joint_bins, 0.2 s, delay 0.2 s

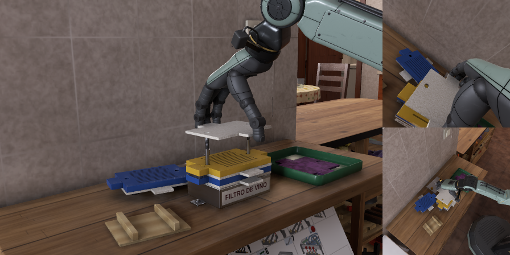R joints -50 10 106 -17 -82 25, 462 395 132, 0 0 -100, 93 38 0, 115, tips 19 -25 141, 27 138 142, 5 138 142, -16 131 143. Torso joints 749. Camera -241 657 286, 95 -25 -19, -26 -96 -3

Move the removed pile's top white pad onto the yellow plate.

128 127 122 128 135 130 255 128 128 128 128 128 128 128 128 128 128 128 128 128
